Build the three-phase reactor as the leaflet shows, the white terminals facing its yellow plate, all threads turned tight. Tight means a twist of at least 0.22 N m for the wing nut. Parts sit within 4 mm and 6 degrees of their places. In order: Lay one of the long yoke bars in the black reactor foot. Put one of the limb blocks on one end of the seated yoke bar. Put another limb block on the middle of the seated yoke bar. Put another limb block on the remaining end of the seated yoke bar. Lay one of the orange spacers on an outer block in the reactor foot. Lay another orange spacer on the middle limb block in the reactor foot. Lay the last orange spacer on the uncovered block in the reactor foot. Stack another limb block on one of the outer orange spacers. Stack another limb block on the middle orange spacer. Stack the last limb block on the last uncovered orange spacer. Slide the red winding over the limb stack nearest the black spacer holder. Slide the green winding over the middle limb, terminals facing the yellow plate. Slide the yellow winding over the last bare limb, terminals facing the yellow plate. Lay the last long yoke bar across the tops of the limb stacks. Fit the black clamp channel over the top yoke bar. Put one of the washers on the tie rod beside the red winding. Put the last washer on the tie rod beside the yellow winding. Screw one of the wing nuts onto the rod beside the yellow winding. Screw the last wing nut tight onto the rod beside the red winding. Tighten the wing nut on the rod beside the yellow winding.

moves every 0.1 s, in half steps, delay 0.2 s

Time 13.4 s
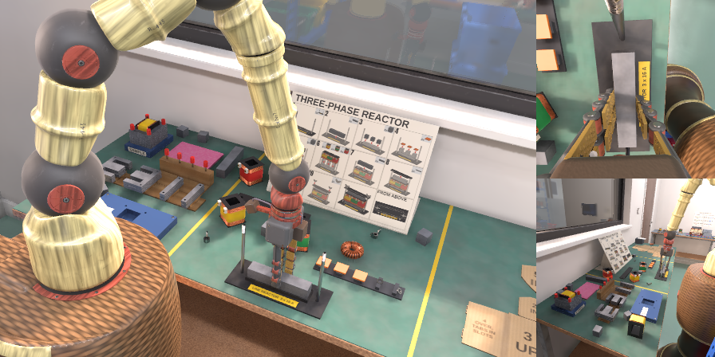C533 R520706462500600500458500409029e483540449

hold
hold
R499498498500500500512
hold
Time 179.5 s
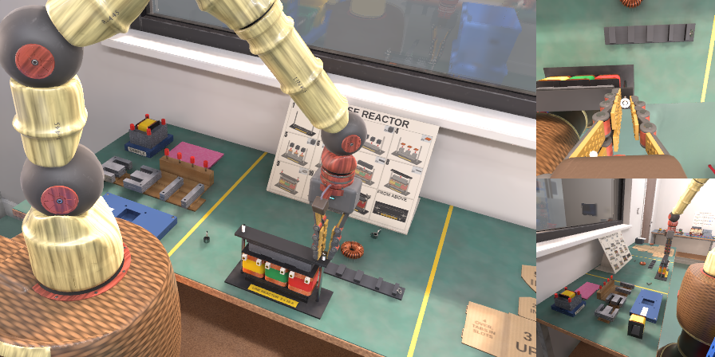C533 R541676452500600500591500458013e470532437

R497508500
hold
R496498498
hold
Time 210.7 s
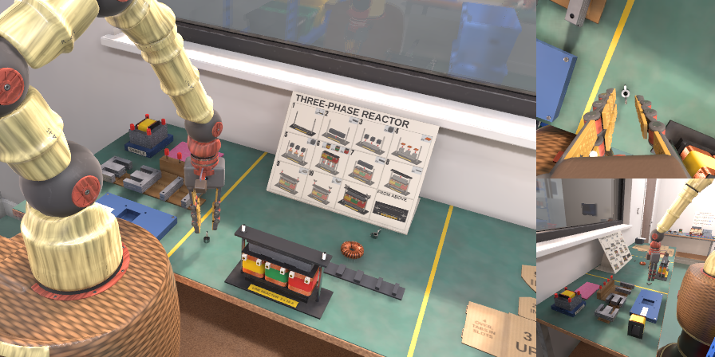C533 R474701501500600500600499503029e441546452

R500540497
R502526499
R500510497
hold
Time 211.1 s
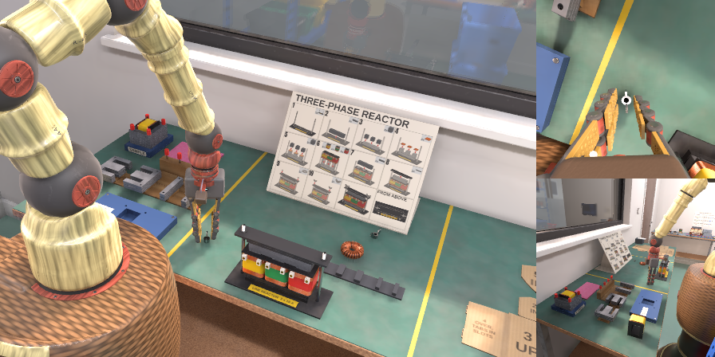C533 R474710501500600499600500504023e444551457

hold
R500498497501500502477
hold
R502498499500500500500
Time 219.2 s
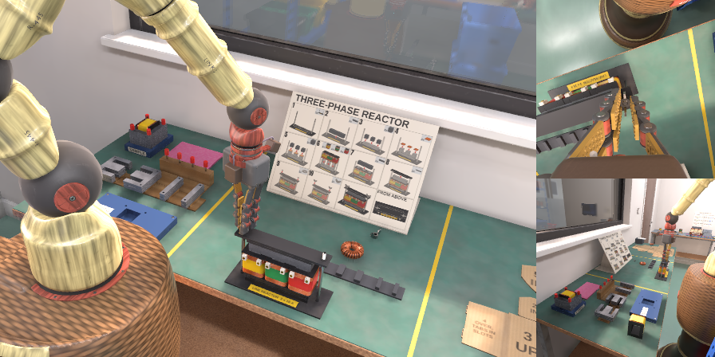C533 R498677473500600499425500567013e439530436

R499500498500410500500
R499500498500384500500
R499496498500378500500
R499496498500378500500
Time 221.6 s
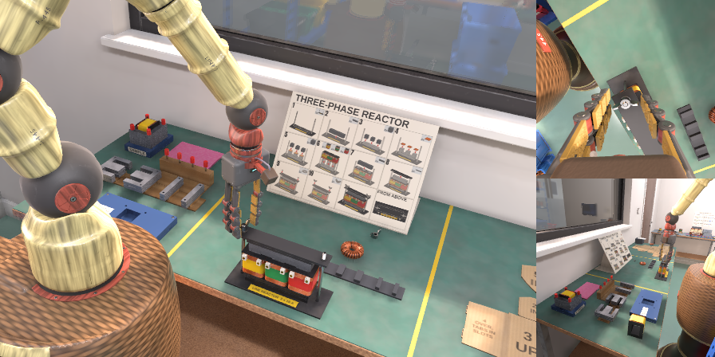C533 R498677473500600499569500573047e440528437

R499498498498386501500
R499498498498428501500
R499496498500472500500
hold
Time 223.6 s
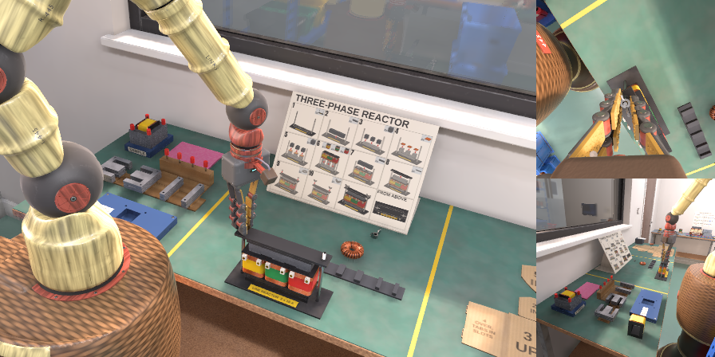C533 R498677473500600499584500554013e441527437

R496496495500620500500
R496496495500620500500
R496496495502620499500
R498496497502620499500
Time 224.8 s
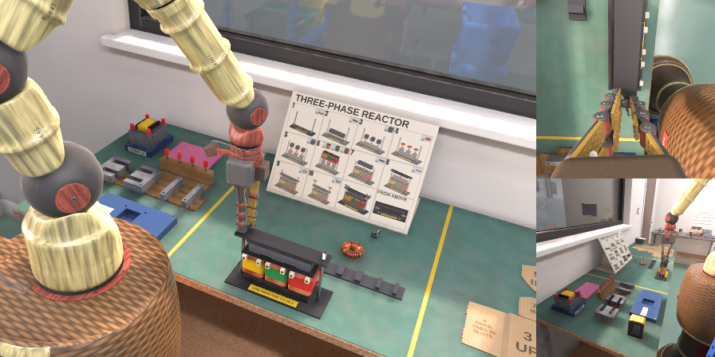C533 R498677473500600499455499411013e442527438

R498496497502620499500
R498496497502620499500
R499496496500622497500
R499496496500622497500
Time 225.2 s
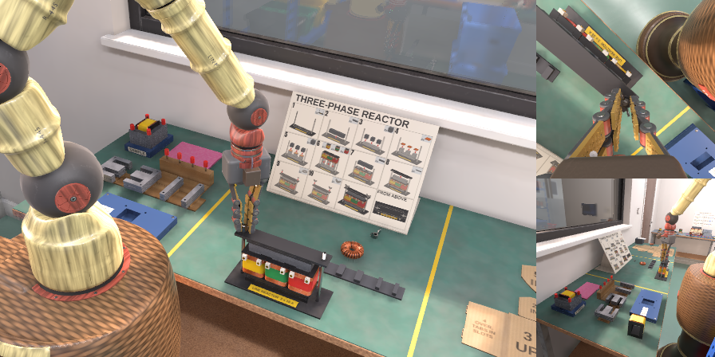C533 R498677473499600499403499476013e442527438

R499496496500612497500
R499496496500572497500
Re475530484
Re476530486
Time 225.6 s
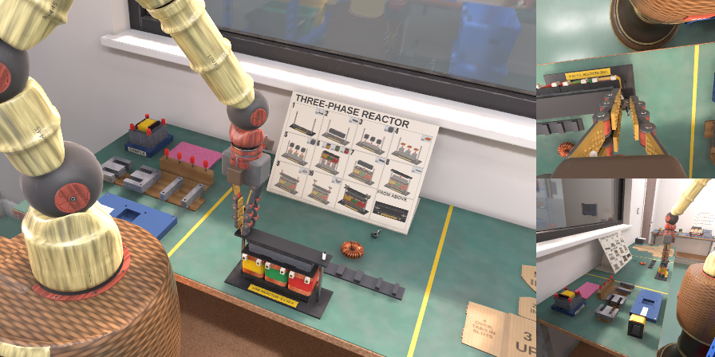C533 R498677473499600499418500557013e442527438

R499496496499500498500
hold
hold
R499496496500506500534
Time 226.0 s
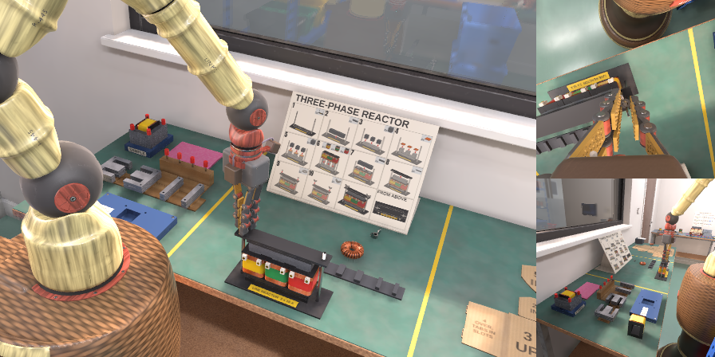C533 R498677473500600499426500567013e440529436

R499496496500502500500
R499496496499458498500
R499496496499408498500
R500496497499382498500
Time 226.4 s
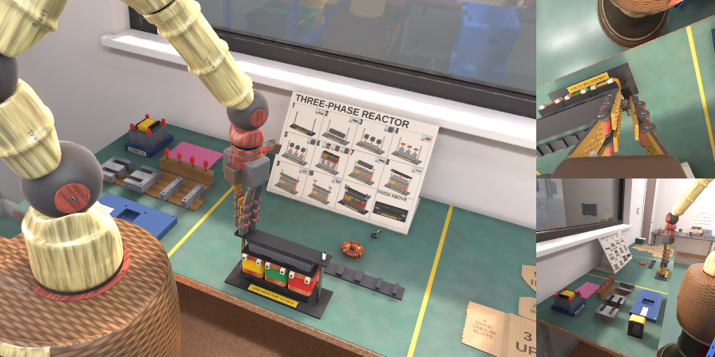C533 R498677473500600500428500569013e440529436

R499498498498378501500
R500498500498378501500
R500498500498378501500
R500498497500376500500
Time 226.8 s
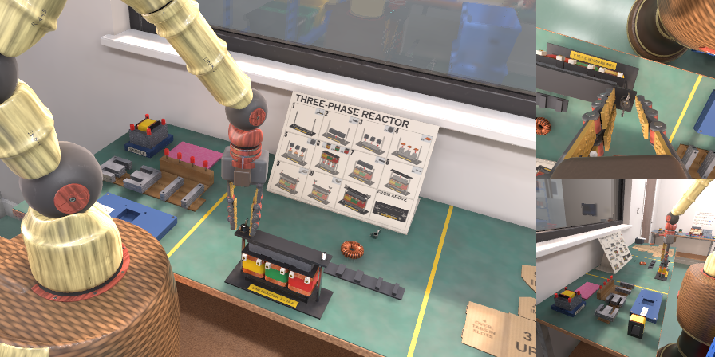C533 R498677472500600499400500502036e440529437

R498496497500376500500
R499496498500378500500
R499496498500378500500
R500498497498378501500
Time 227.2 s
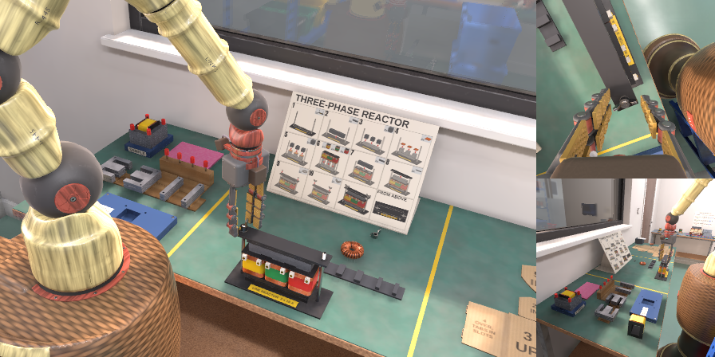C533 R498677472500600499436499423047e440528437

R500498497498378501500
R499498498500378500500
R499498498500378500500
R499498498500378500500
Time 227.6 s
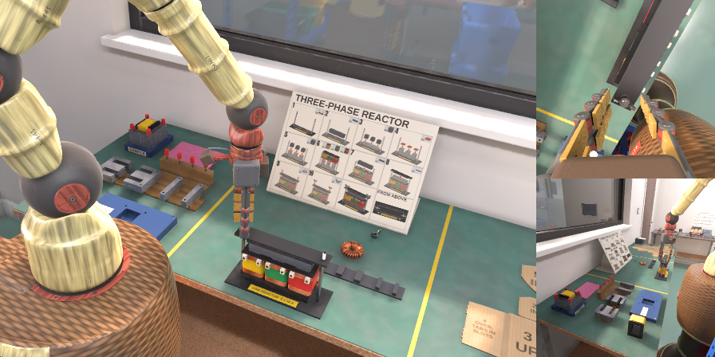C533 R498677473500600499518499402047e441528437

R499498498498378501500
R499498498499378498500
R499496498500378500500
R499496498500378500500
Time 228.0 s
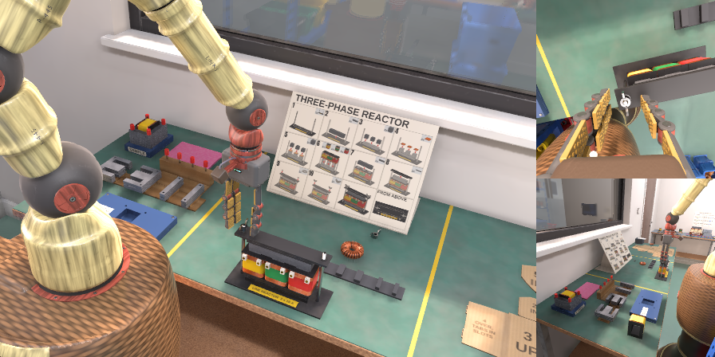C533 R498677472500600499587500451047e441528437

R499496498498378501500
R499498498499378498500
R499498498500378500500
R499498498500378500500
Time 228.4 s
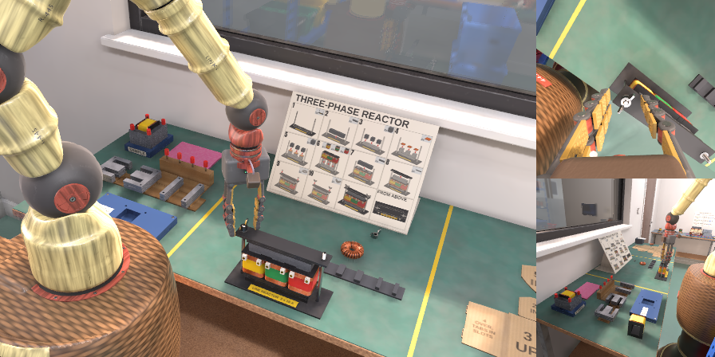C533 R498677473500600499593500536047e441527438

R500498497498378501500
R499498498498378501500
R499496498500386500500
R499496498500428500500
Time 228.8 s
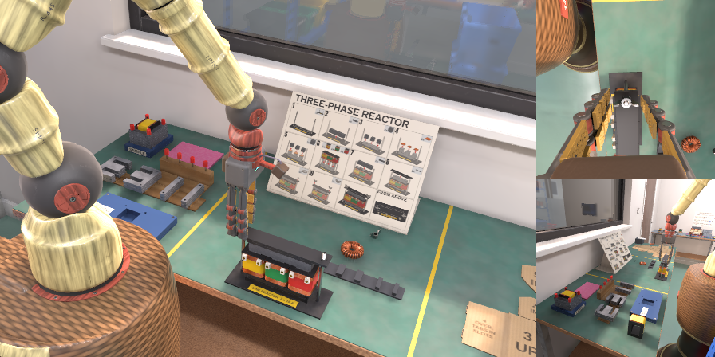C533 R498677472500600499531501595047e442527438

R499498498500472500500
R499498498
hold
R499496498500500500460
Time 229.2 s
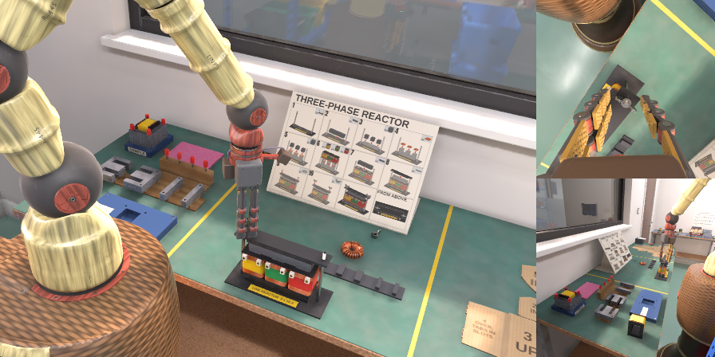C533 R498677473500600499477501597047e442527438

R499498498500496500460
R499498498500490500460
R499498498500486500500
R499496498500488500500
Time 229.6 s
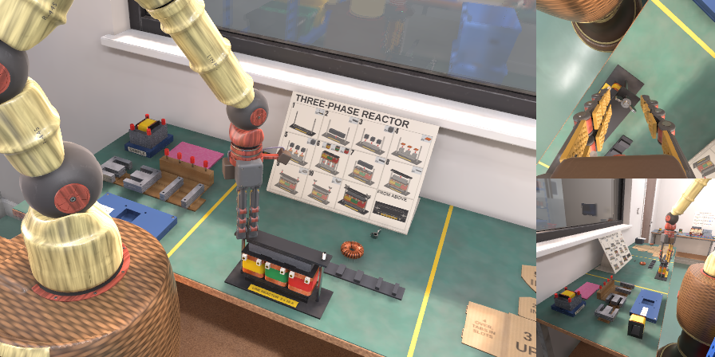C533 R498677473500600499475501597047e442527438

R499496498502506499500
R499498498502532499500
R499498498500570500460
R499498498500602500462
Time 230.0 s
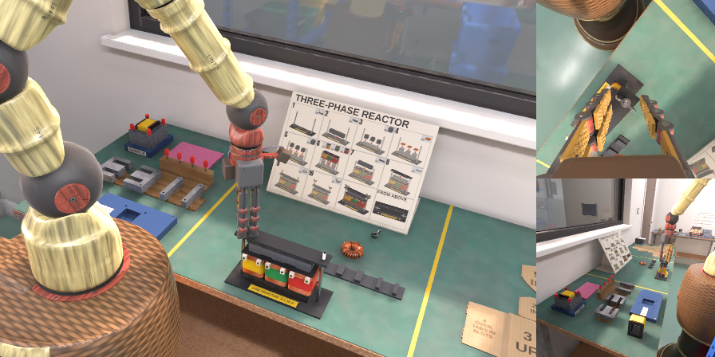C533 R498677473500600499474501597042e442527438

R502498499502616499500
R503496500502620499500
R502496499502622499500
R499496496500622500500
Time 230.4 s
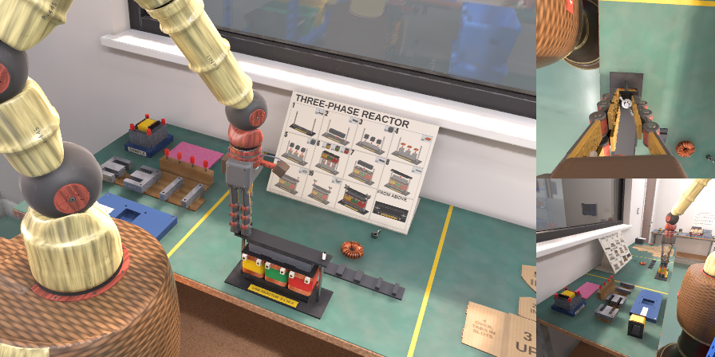C533 R498677473500600499544500590016e442527438

R499496496500620500500
R498496497500620500500
R498496497500620500500e498504501
R498496497500620500500
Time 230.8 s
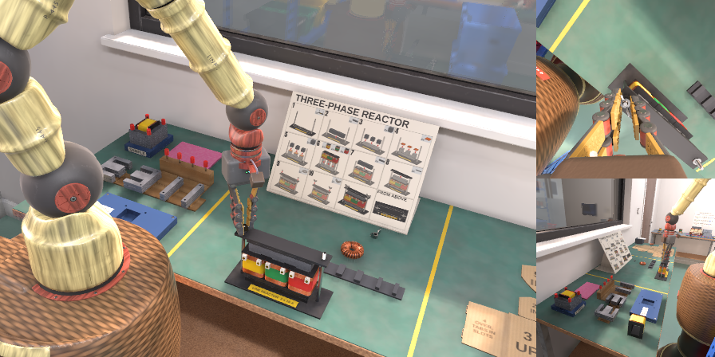C533 R498677473500600499597500524013e442526438

R498496497502620499500
R498496497502622499500
R498496497502622499500
R498496497503620500500
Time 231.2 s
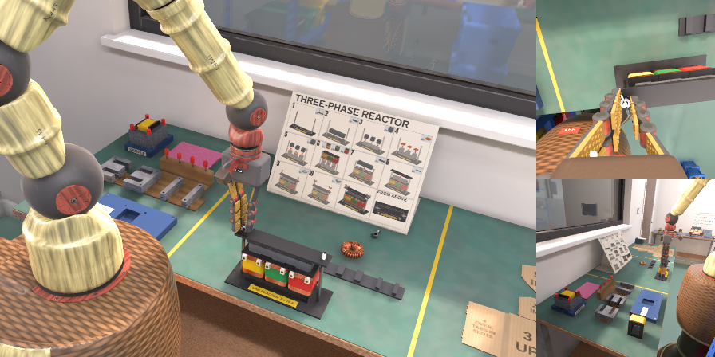C533 R498677473501600499581499442013e442527438

R498496497503620500500
R498496497502620499500
R499496498502620499500
R499496498502622499500
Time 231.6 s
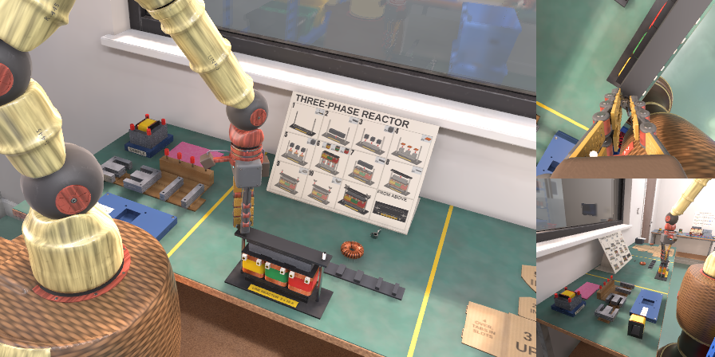C533 R498677473500600498508498400013e442527438

R499496498502622499500
R499496498502620499500
R499496498502620499500
R500496497502620496500
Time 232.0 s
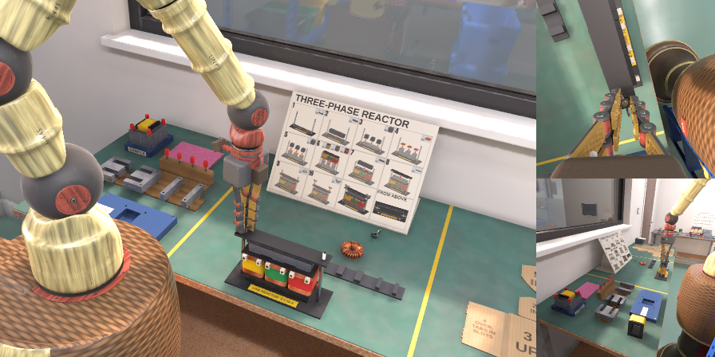C533 R498677473499600498429498430013e443527439

R500496497502622496500
R500496497500622497500
R500496497502620499500
R500496497500612497500
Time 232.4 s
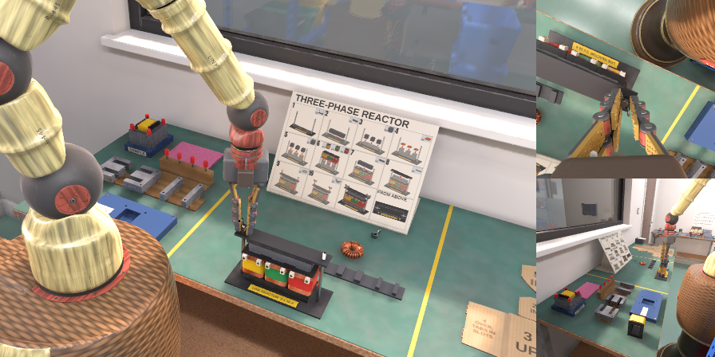C533 R498677473499600499400500509013e443527438

R500496497500572497500
R500496497499528498500
hold
hold
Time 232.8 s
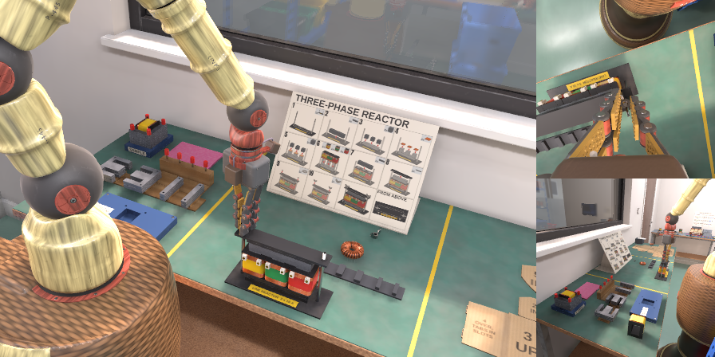C533 R498677473500600499426500567013e443527438

R499496496499506498534
R499496496499502498500
R499496496499460498500
R500496497500410500500
R500496500500382500500
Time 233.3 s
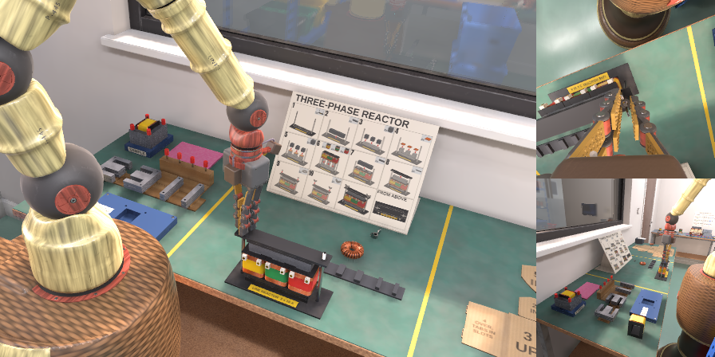C533 R498677473500600499428500569014e443527438

R500498500500378500500
R499498498500378500500
R498498497498378501500
R499496498497378500500
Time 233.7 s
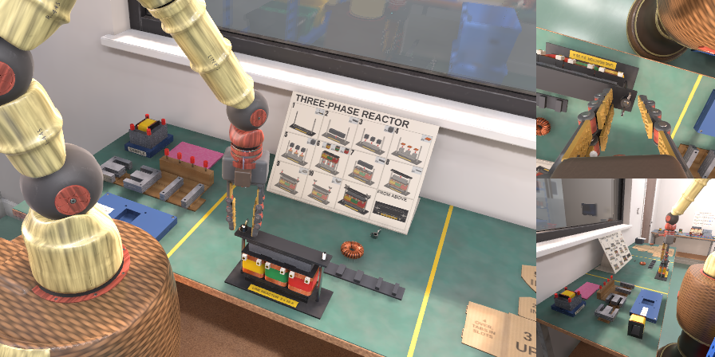C533 R498677473500600499400500502044e443526438

R499496498500378500500
R499498498500378500500
R500498497500378500500
R499498498498378501500
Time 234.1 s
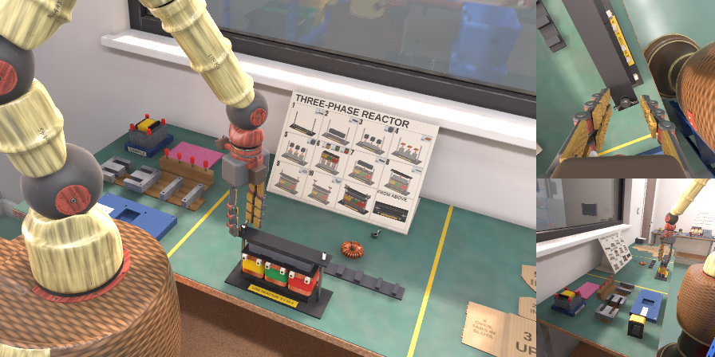C533 R498677473500600499435499424047e443526439

R499496498498378501500
R499498498498378501500
R500498497500378500500
R499498498500378500500
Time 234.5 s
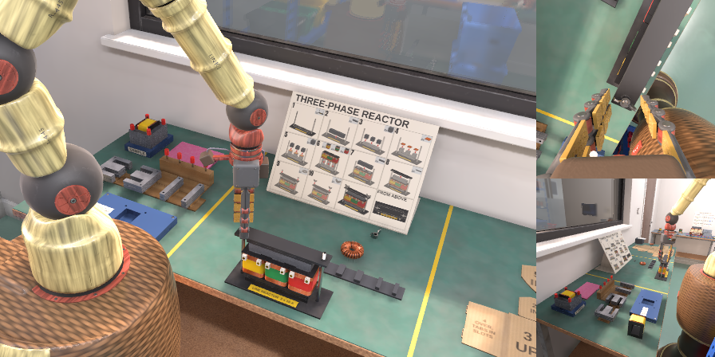C533 R498677473500600499517499401047e443526439

R499496498500378500500
R499496498500378500500
R499498498498378501500
R499498498498378501500
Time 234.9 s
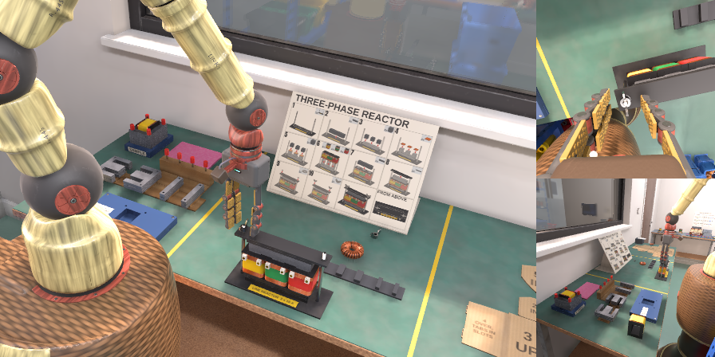C533 R498677473500600499587499451047e443526439

R499498498500378500500
R499496498500378500500
R499496498500378500500
R499498498500378500500
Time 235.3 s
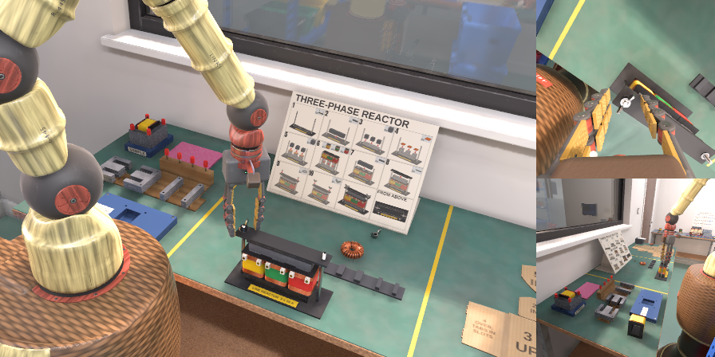C533 R498677473500600499593500536047e444525439

R499498498500378500500
R499498498500378500500
R499496498500386500500
R498498497500426500500
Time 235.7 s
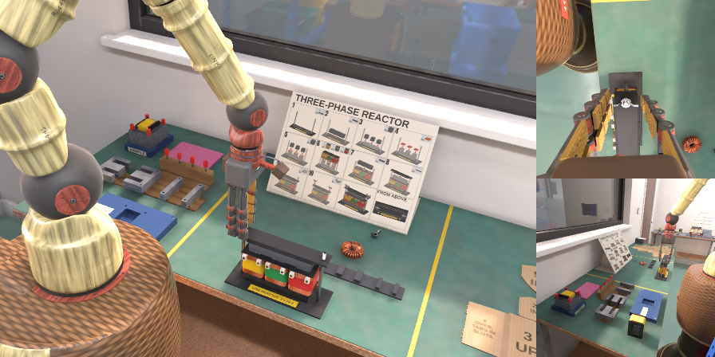C533 R498677473500600499532501595047e444525439

hold
hold
R500496500
hold
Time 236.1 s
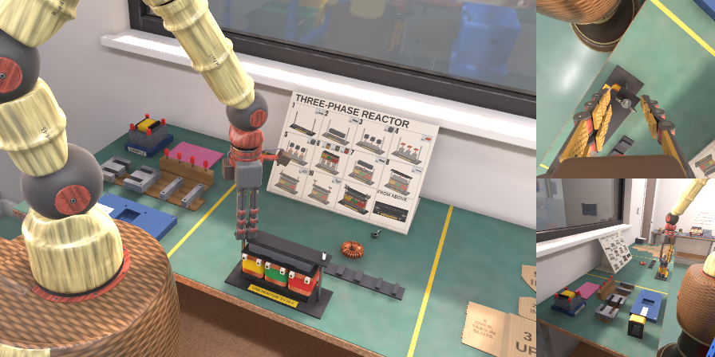C533 R498677472500600499478501597047e444525439

hold
R499498498500494500460
R499498498500488500460
R499498498500486500460
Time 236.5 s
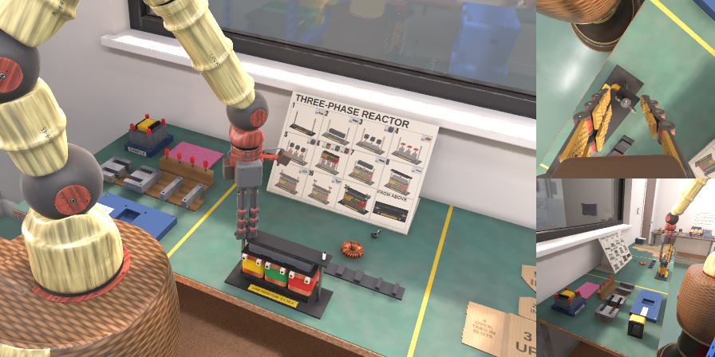C533 R498677473500600499478500598047e444525439

R499496498500488500500
R499496498500506500460
R499498498500532500466
R499498498502570499500
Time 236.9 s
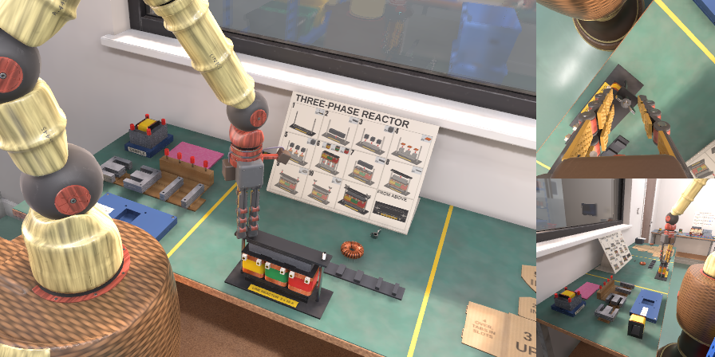C533 R498677473500600499470501595034e444525439

R501496502500602497500
R500496497500618500500
R499496496500620500500
R499496496500620500500
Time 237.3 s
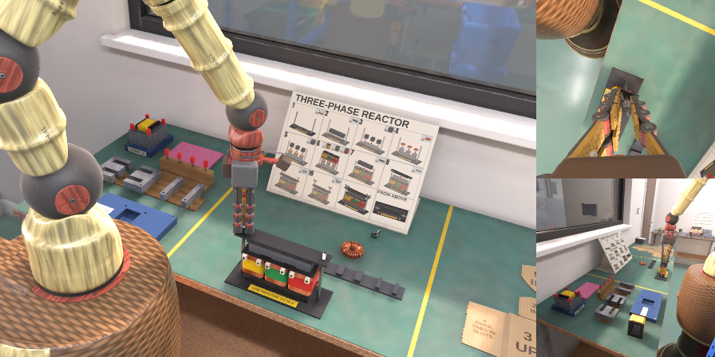C533 R498677473500600499514501599014e444525439

R499496496500622500500
R499496496502622499500
R499496496502620499500
R499496496500620500500
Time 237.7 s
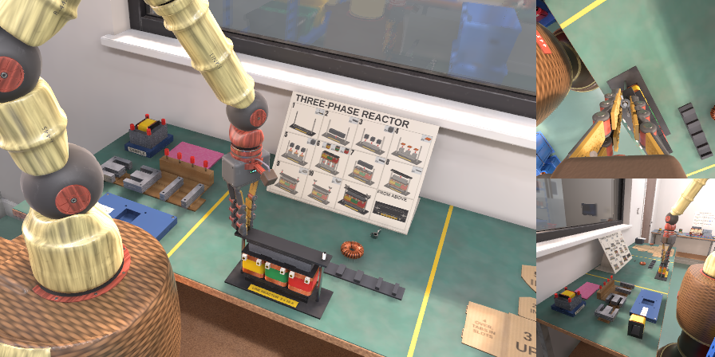C533 R498677473500600499584500554013e444525440

R498496497500620500500
R498496497500620500500
R498496497500620500500
R498496497502620499500
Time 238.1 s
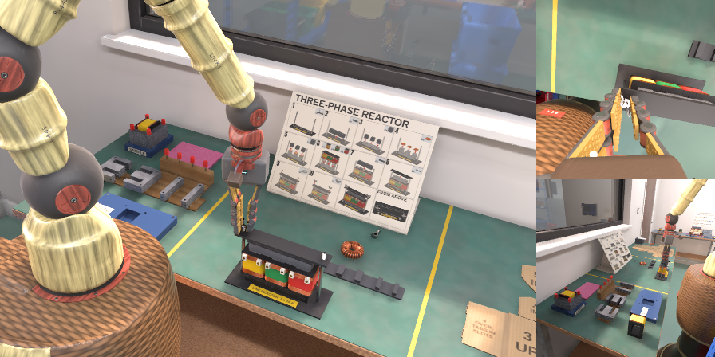C533 R498677473501600499595499470013e444525440

R498496497502620499500
R498496497502622499500
R499496498502622499500
R499496498502620499500
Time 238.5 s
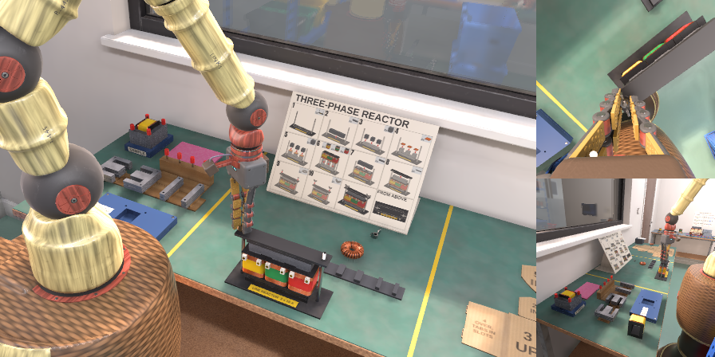C533 R498677473500600498539498408013e444525440

R499496498502620499500
R499496498502620499500
R499496498503620498500
R499496498502620496500
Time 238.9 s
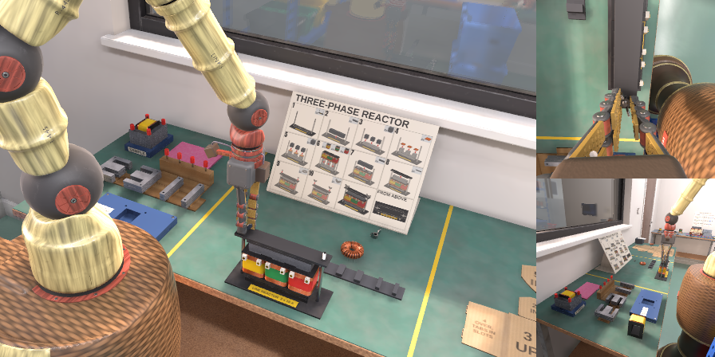C533 R498678473499600498455498411013e445525440

R499496498500622497500
R499496498500622497500
R500496497500620497500
R500496497500620497500
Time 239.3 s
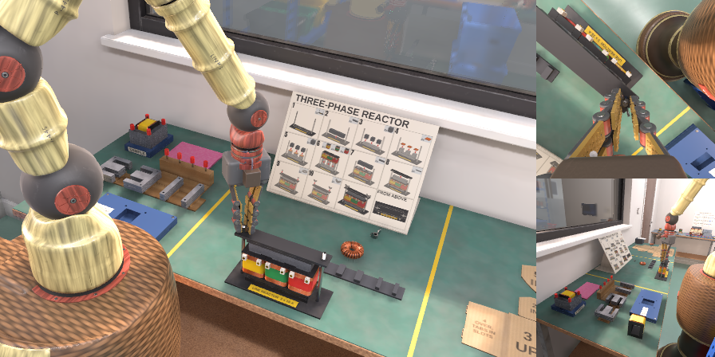C533 R498678473499600499403499477013e445525440

R500496497500612497500
R500496497500572497500
R500496497500528497500
hold
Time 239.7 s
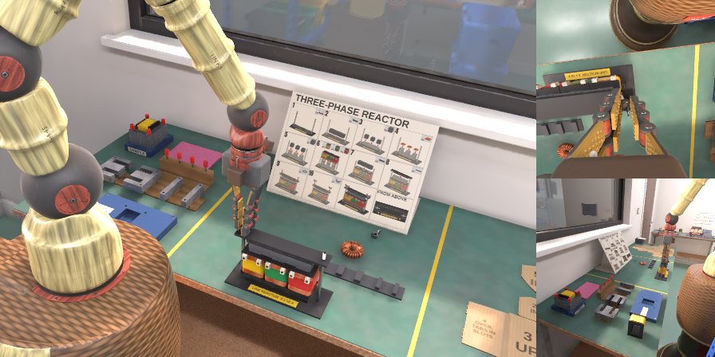C533 R498678473499600499418500557013e445525440

hold
R500496497499500498527
hold
hold
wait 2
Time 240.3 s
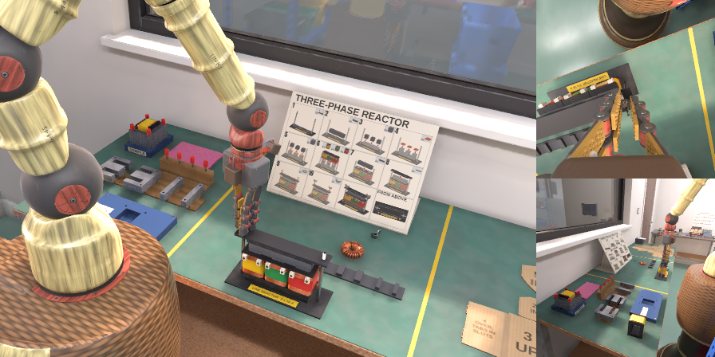C533 R498678473500600499426500568013e445525440

R499498498500498500500
R499498498
hold
hold
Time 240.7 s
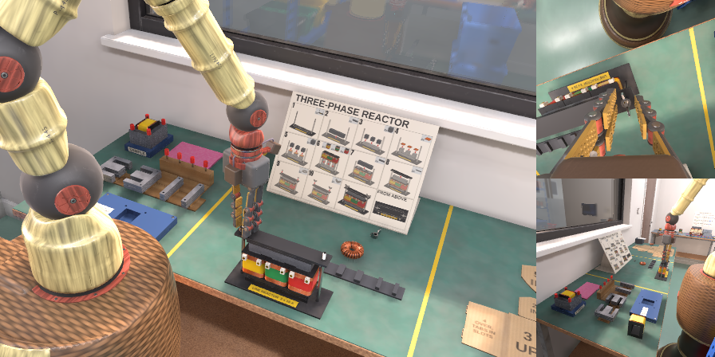C533 R498677473500600499426500567032e445525440

hold
R499482498
R500464500
R507438502500492500500
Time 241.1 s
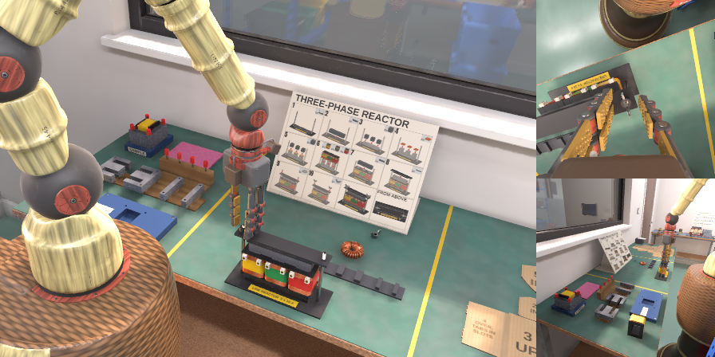C533 R498677473500600499426500567040e445525440

R518428506500480500500
R549452523500452500500
R578490535500426500497
R596520544498412501500
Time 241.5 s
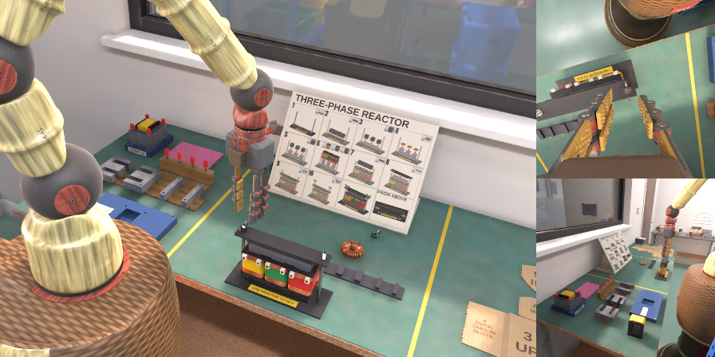C533 R501665474500600499419501559040e439522436

R597530543500412500496
R594532538502412499500
R591530538503412498500
R591530538502412496496
